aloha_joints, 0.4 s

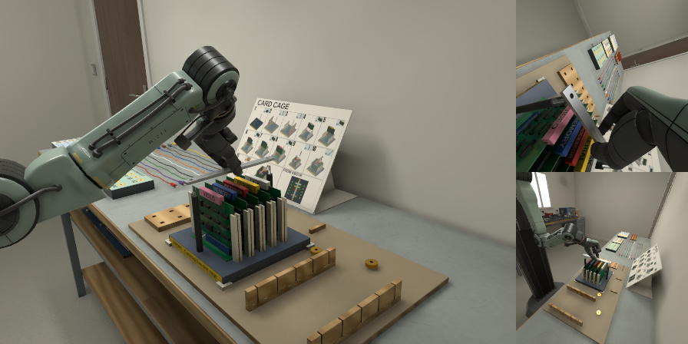R joints 3 8 112 42 -93 -96, 581 119 201, 53 7 -85, -9 100 3, 5, tips 20 40 148, 21 73 149, 8 54 76, -13 51 67. Torso joints 785. Base. Camera 236 -585 447, 48 82 -32, 86 -51 -4
[0.047, 0.141, 1.962, 0.741, -1.615, -1.670, 0.04, 0.020, 0.040, 0.148, 0.021, 0.073, 0.149, 0.008, 0.054, 0.076, -0.013, 0.051, 0.067, 0.785, 0.000, 0.000, 0.000]

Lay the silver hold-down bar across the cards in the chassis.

[0.049, 0.143, 1.952, 0.745, -1.622, -1.676, 0.00, 0.021, 0.054, 0.144, 0.023, 0.060, 0.145, 0.008, 0.055, 0.076, -0.013, 0.051, 0.067, 0.785, 0.000, 0.000, 0.000]
